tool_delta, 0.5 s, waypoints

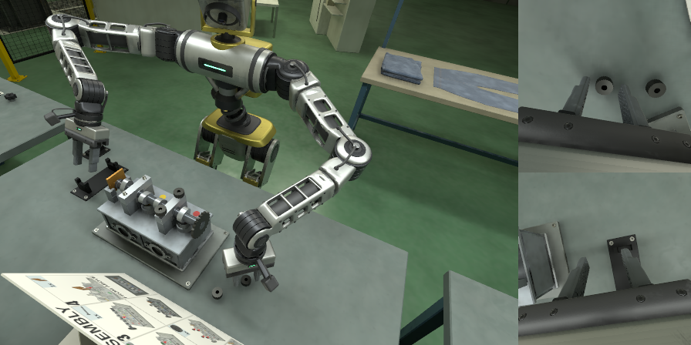R -452 558 592, -19 91 -38, -90 0 44, 49. L 25 656 321, 0 100 0, -96 0 -30, 44. Base. Camera 681, 6 68 73, 100 -9 0

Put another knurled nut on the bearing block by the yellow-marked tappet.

R500500500 L500500509500500500471 B500500500
